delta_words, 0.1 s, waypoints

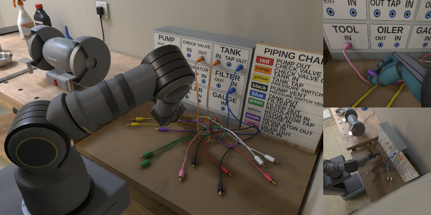R 34 540 861, -29 70 65, 87 -9 49, 9, tips 16 24 104, 13 56 106, 5 37 62. Base. Camera 550, 0 51 86, 100 1 0

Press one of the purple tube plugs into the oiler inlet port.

R down 3 tipaway 0 open 1t495500500i500496500m500500499 B500499500
